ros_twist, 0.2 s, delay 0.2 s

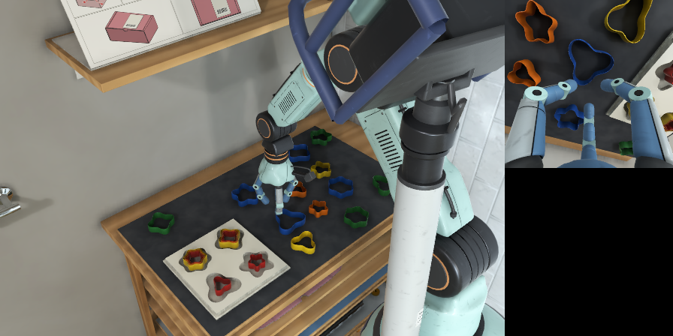R 471 -26 937, -1 0 -100, 7 100 0, 43, tips 0 -29 147, 25 14 147, -25 15 147. Base. Camera -254 628 1823, 62 -49 -62, -64 -77 -3

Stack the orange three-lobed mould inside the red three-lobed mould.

twist: {linear: {x: 0.068, y: -0.194, z: -0.020}, angular: {x: 0.00, y: 0.01, z: -0.45}}
gripper: {position: 0.043}
thumb: {thumb_x: 0.000, thumb_y: 0.000, thumb_z: 0.000}
index: {index_x: 0.000, index_y: 0.000, index_z: 0.000}
middle: {middle_x: 0.000, middle_y: 0.000, middle_z: 0.000}
cmd_vel: {linear: {x: 0.000, y: 0.000}, angular: {z: 0.00}}
